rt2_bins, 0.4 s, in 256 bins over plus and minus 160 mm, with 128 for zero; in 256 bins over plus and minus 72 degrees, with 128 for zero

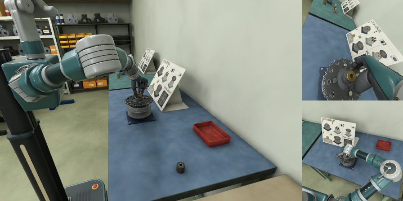R 494 -2 147, 1 0 -100, 68 74 1, 28, tips 13 24 124, 24 68 125, 5 67 125, -11 43 56, -22 42 51. Base. Camera 310 -816 480, 28 87 -41, 95 -32 -3

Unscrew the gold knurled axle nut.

0 128 128 128 128 128 136 161 128 120 128 128 134 128 128 133 128 128 128 128 128 128 128 128 128 128
